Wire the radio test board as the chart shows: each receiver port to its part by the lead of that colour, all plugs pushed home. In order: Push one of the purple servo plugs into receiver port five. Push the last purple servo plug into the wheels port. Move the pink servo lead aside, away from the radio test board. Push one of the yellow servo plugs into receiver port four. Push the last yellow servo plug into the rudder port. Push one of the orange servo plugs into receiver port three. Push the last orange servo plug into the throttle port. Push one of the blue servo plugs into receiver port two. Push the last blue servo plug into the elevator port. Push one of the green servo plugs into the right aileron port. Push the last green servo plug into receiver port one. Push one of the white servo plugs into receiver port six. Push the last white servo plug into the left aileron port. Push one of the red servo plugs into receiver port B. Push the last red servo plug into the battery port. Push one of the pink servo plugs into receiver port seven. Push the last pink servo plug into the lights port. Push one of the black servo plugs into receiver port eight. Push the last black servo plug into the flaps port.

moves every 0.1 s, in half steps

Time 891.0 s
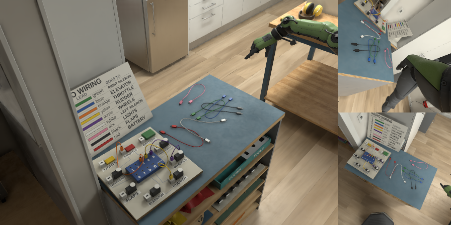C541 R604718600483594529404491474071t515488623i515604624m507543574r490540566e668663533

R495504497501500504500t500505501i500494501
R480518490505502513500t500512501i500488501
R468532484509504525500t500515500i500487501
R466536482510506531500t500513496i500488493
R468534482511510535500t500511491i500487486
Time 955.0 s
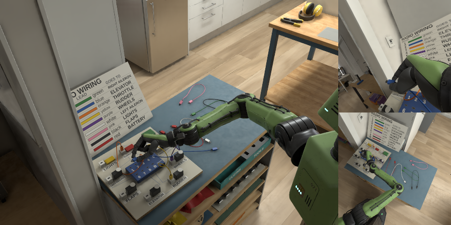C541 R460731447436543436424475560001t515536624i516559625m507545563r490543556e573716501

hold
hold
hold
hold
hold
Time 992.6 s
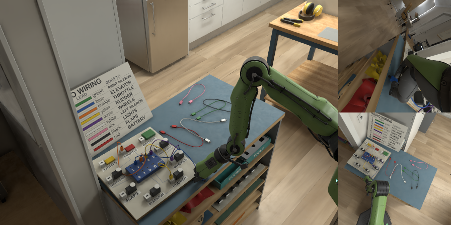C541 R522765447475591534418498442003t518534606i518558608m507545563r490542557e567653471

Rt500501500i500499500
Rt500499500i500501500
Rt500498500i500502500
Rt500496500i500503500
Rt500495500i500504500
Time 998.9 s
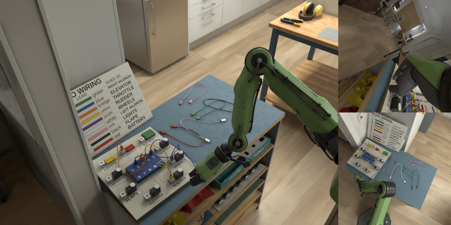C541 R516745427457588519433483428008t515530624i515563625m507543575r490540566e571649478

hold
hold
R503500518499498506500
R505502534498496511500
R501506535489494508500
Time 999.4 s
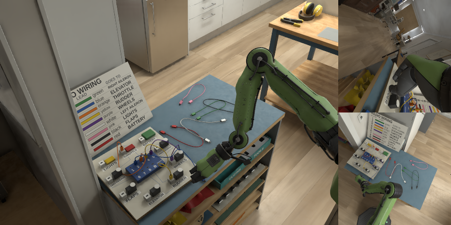C541 R517745431452586518435479427008t515530624i515563625m507543575r490540566e575655488

R492512520482488501500
R484512503478484494500
R483512495479480488500
R485508497480480481500
R489506504480480479500
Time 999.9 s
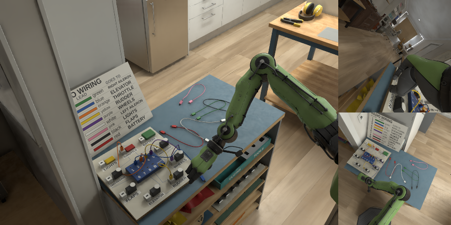C541 R513748432460591495444471423008t515530624i515563625m507543575r490540566e584670501

R493504507480480479500
R496500511480480479500
R499496516481482477500
R504494522483482475500
R507492527484486470500
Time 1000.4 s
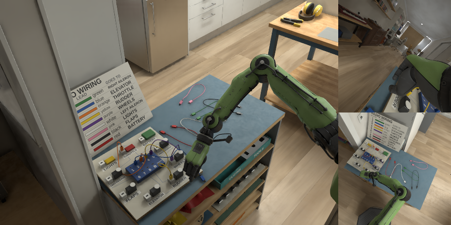C541 R514748435481595474451468419008t515530624i515563625m507543575r490540566e584672502

R508490533486490468500
R507492535489496465500
R506496533493502465500
R501498528497508464500
R499502525499514465500
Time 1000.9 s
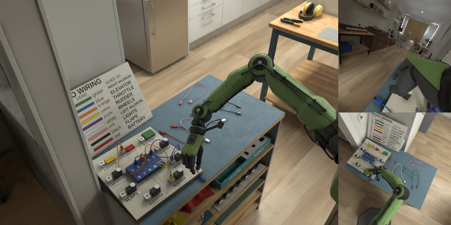C541 R516746443510594466441478422008t515530624i515563625m507543575r490540566e582669500

R496504523500518467500
R496506523498520468500
R497506525496522470500
R499510525496522470500
R503514526495522473500
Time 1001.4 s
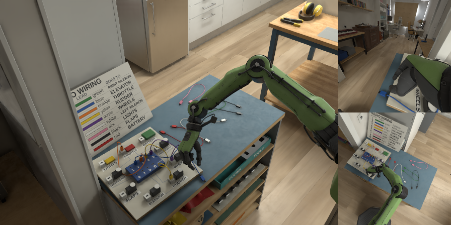C541 R517748450528587460424494435008t515530624i515563625m507543575r490540566e579669498

R507520523495522474500
R511530514496518480500
R515534503498512488500
R512524498
R504510497
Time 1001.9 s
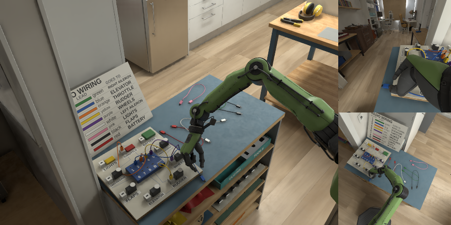C541 R519754452533582453417502444008t515530624i515563625m507543575r490540566e580673499

hold
R500500498
hold
hold
hold
R502498498
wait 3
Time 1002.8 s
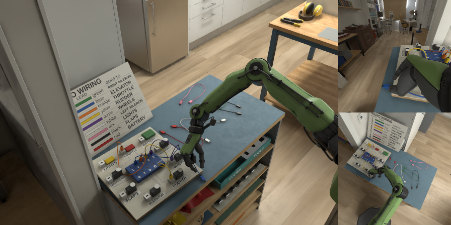C541 R519754451534582453417502444008t515530624i515563625m507543575r490540566e580673499

R506508489508494500500
R510516480516488499500
R510522478518490499500
R509522482514494499500
R508524490508498500500
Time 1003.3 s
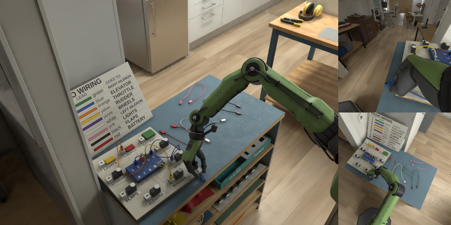C541 R522759447537586465421509439008t515530624i515563625m507543575r490540566e575669494

R505520495505500503500
R504516497503502504500
R502512498502502502500
hold
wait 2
Rt500504500i500496500
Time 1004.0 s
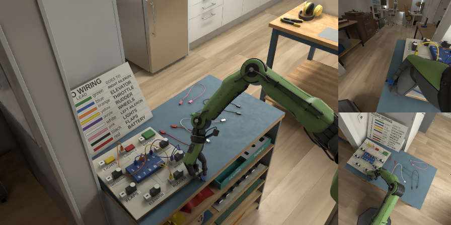C541 R522762447535588467420510440008t515530624i515563625m507543575r490540566e574669494

hold
Ri501495500
Rt500503500i501495500
Rt500501500i500497499m500500499
Rt501506498i501494497m500500498r500500498
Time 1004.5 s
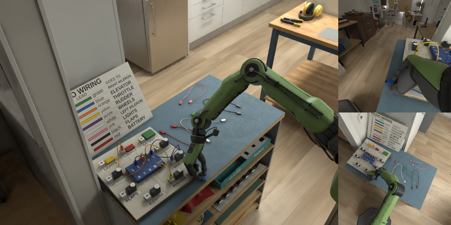C541 R522762447535588467420510440003t515533624i516559626m507543575r490540566e574669494

Rt501510497i501491496m500500497r500500497
Rm500500497
Rm500500497r500500497
Rm500500497r500500497
R500498498m500500497
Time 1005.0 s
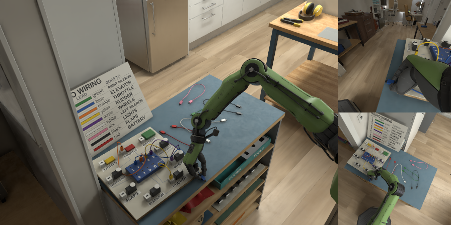C541 R522762447535588467420510440002t515534624i516558625m507543570r490540561e574669494

R500494498498498498500m500500497r500500497
R500486500
R498480500495496497500m500500497r500501497
R498472500493496495500
R500470500493494495500m500500497r500501498
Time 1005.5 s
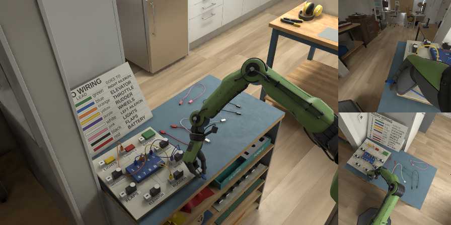C541 R522759447537586465422509438002t515534624i516558625m507544566r490541558e574669494

R500474500495496497500
R500486500498498498500
Rt501509497m500501498r500502499
hold
hold
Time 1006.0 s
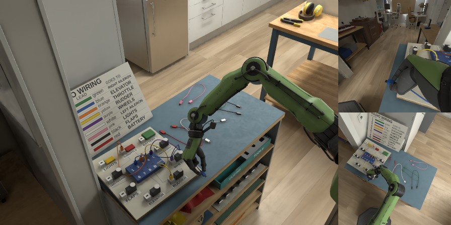C541 R522755447540584463423509436002t515535624i516558625m507544563r490543556e575668494

R500480500497498496500
R500458500493494493500
R498430500490490492500
R498414500488490490500
R498402500490490490500
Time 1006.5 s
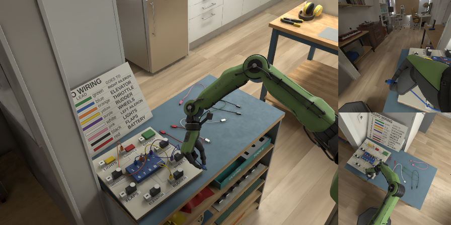C541 R522742447547579461428509432002t515535624i516558625m507545563r490543556e575665493

R500402500492490491500
R500404500495492493500
R500416500495494495500
R502446500
hold
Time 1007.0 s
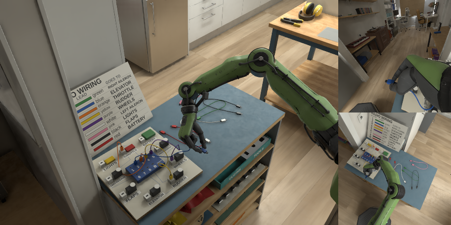C541 R522720447553575460432509427002t515535624i516558625m507545563r490543556e577657491

hold
hold
hold
hold
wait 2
B500500506
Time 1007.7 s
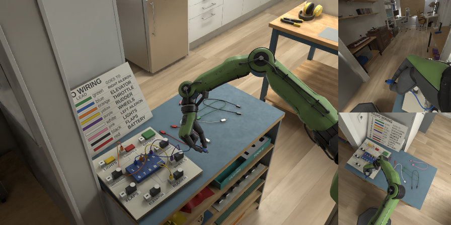C541 R522720447553574460433509427002t515535624i516558625m507545563r490543556e578658491

B500500520
B500500537
R499500496 B500500548
B500500545
B500500531
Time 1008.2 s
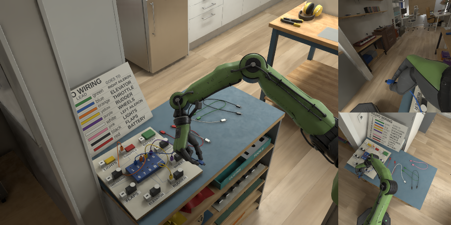C541 R517720432557574466441509420002t515535624i516558625m507545563r490543556e567658481

hold
R503500506
R501500504
hold
hold
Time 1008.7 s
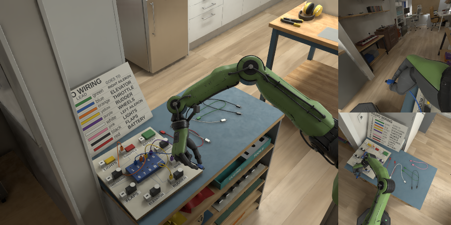C541 R516720427559574468444509418002t515535624i516558625m507545563r490543556e565658479

hold
hold
hold
R484498493496504513500
R471496487495508527500
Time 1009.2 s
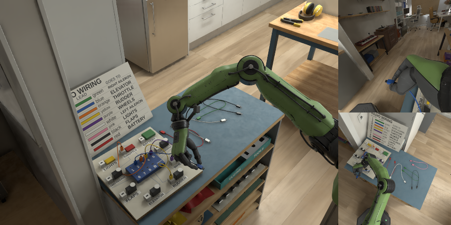C541 R515720427556576467442506418002t515535624i516558625m507545563r490543556e566658479

R469496486493506536500
R473496487491502536500
R477498488491500538500
R480498490491498538500
R482498491491498538500
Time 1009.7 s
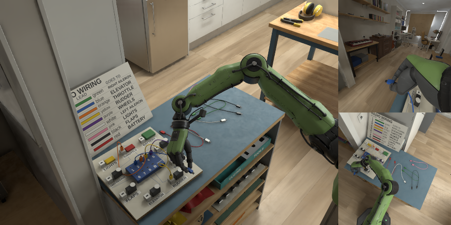C541 R508720424531586460442484420002t515535624i516558625m507545563r490543556e569660485

R482498491491498538500
R482498491493498538500
R484500491493498538500
R484500491495500538500
R482502491495500538500e513530524
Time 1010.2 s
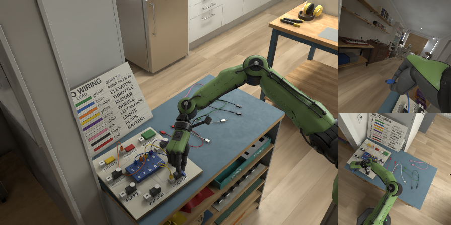C541 R501720421499589455455459421002t515535624i516558625m507545563r490543556e573665491

R482504491495500538500
R482508491495502538500
R482504491497506537500
R484506491497508537500
R484510493499508537500
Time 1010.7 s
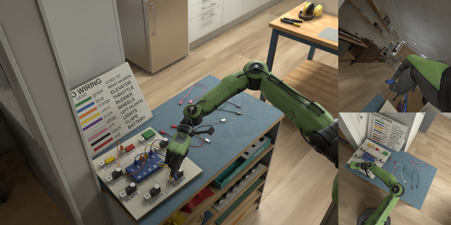C541 R496721419472584453467445423002t515535624i516558625m507545563r490543556e576676496

R482516493499510537500
R480514494501514536500
R484514491501518535500
R486516492500520533500t502509497i501492498
R487518494500522531500
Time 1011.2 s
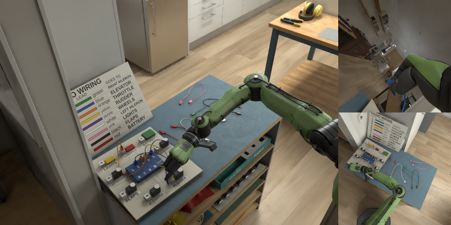C541 R490724418442570459477437426002t515535624i516558625m507545563r490543556e579693500

R485518495501526528500
R485518497503530526500
R487518496502532522500
R487518496503534518500
R487520496505536513500
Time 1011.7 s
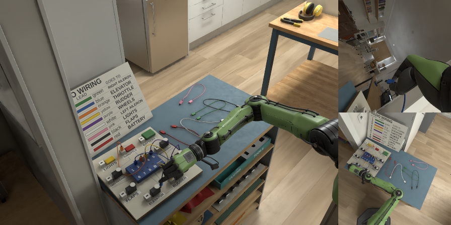C541 R485728418418554480472433431001t516536623i516559625m507545563r490543556e583720496

R485520497506536509500
R485522497509536504500
R483522495512536498500
R483522495517534493500
R481520496520530488500t500508498i502490497
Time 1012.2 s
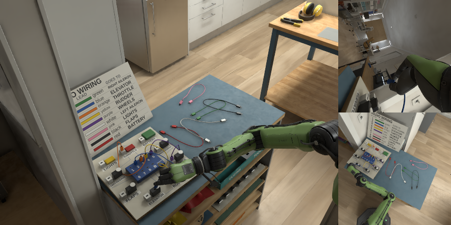C541 R481734418416553512452438437001t516536623i516559625m507545563r490543556e583746477

R481518496521526484500
R481518496522522479500
R481518496524518477500
R481516498525514473500
R482516500525510473500
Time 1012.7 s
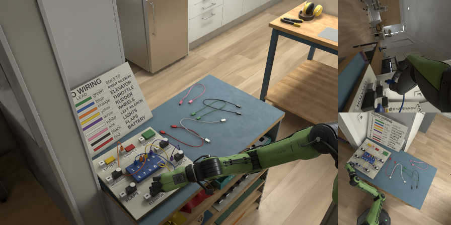C541 R477739418431562538432462437002t516535624i516558625m507545563r490543556e575754455

R482518500525508471500
R480520500523504469500
R480520500523502469500
R478524500521500470500
R476524503517500470500
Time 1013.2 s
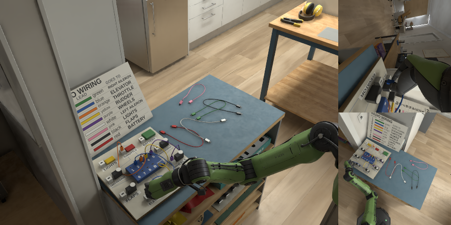C541 R472745419451569553424495435002t516535624i516558625m507545563r490543556e566751440

R484516501511500482500
hold
R502500500500500500500
hold
R500500500
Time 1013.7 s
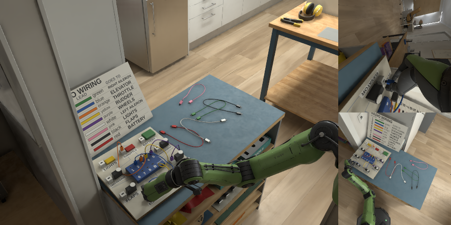C541 R471747419456570556424505435002t516535624i516558625m507545563r490543556e563749437

hold
R498502500
R498502500
R498504500
R498504500
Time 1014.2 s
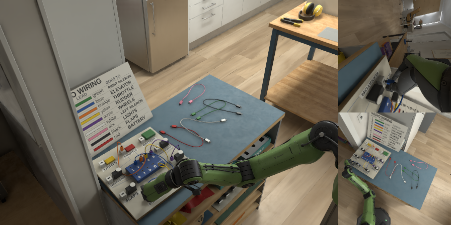C541 R470748419456570556424504435002t516535624i516558625m507545563r490543556e563749437

R498504500
R498502500
R498504500
R498504500
R498504500
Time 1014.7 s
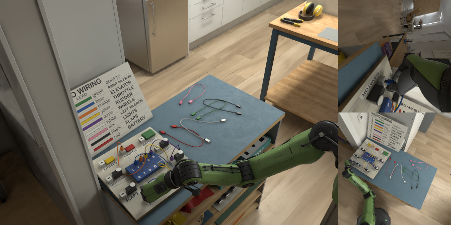C541 R470749420456570556424504435002t516535624i516558625m507545563r490543556e563749437

R496502501
R496502501
R498502500
R500504500
R500504500
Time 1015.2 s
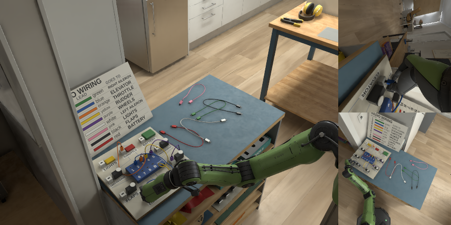C541 R469749420456570556424504435002t515535624i516558625m507545563r490543556e563749437

R500504500
hold
hold
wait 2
R502504500
hold
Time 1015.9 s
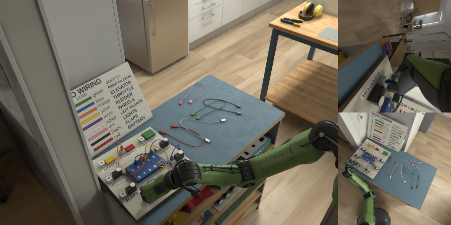C541 R469750420456570556424504435001t515535624i516559625m507545563r490543556e563749437

R502504500
R502504500
hold
R502504500
hold
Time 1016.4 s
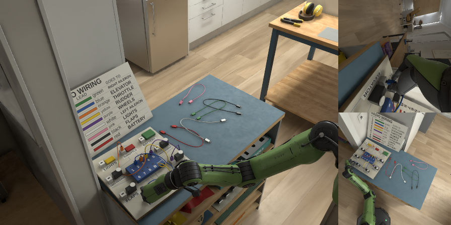C541 R470750420456570556424504435001t515535624i516559625m507545563r490543556e564749437

hold
hold
R500508502t503516494i502483493m500500501r500499501
R501510504t505525489i505474487
R501512504t505527488i506472486
R501516504t505527488i506471486
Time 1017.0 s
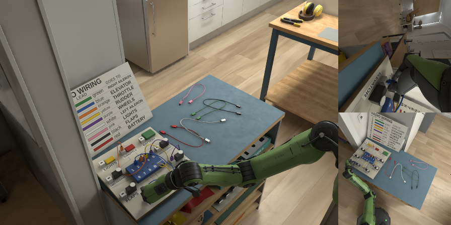C541 R470750420456570556424504435000t515536623i516558625m507545563r490543556e564750438

R501518504m500501500r499501499
R501518504
Rm500500499
hold
R500510502
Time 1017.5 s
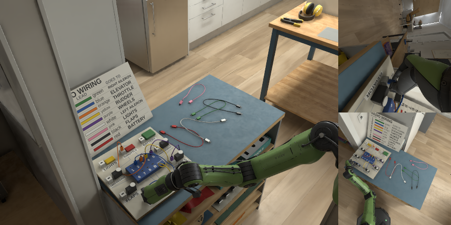C541 R470752420455570556424503435000t515537623i516559625m507545563r489543556e565750438

hold
R498502500500500500500
hold
hold
hold
R500500500500500500500
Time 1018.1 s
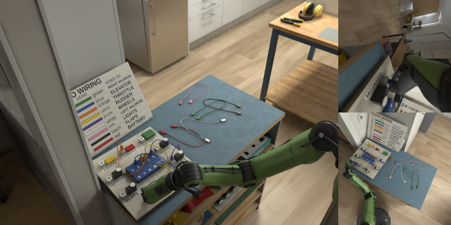C541 R470751420455570556424503435000t516537623i516558625m507545562r489543555e565750438

hold
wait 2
Rt503525489i505472487
Rt501513496i502486495
Rt500499500i500501500
Rt500498500i500502500
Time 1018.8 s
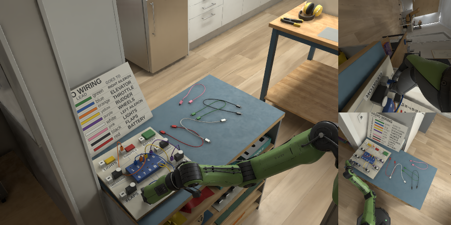C541 R470751420455570556424503435002t516535624i516559626m507545562r489543555e565750438

Rt500498500i499503500
Rt500498500
Ri500502500
hold
Rt500498500m500500502r500498504
R500496500m500499507r500499505
R502494500m500499505r500499505
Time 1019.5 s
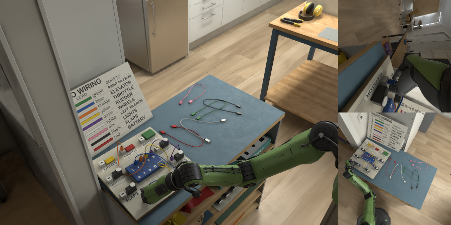C541 R470752420455570556424503435007t515532624i516563626m507545563r489542558e565750438

R507482495t500499501r501499505
R510466490500500498500m499500502r501499504
R515450483r501499504
R518444476498498498500
R515456481m500500502
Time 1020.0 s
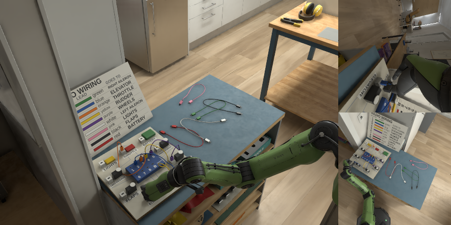C541 R473742417456571555425503434008t515531625i516563626m506544569r490541565e562748435

R506478491m500500502
Rm500500502r500500501
R500500500m500500502
Rm500500502
R500490500m500500502
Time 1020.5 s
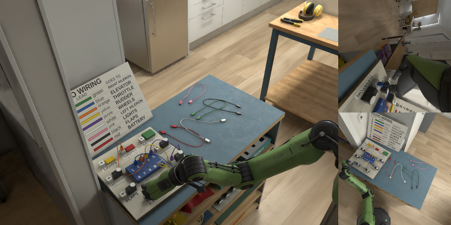C541 R473740415455571554425503434008t515531625i516563626m506543572r490541566e561747434

R500478500m500500502
R500462500
R500448500
R500434500
R502428500
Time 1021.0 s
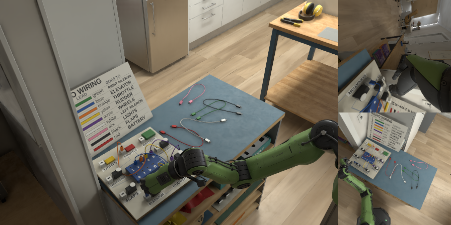C541 R473731415456571555425503434007t515531625i516563626m506543574r490541566e557742432

R502446500500500500500
R500474500
hold
hold
hold
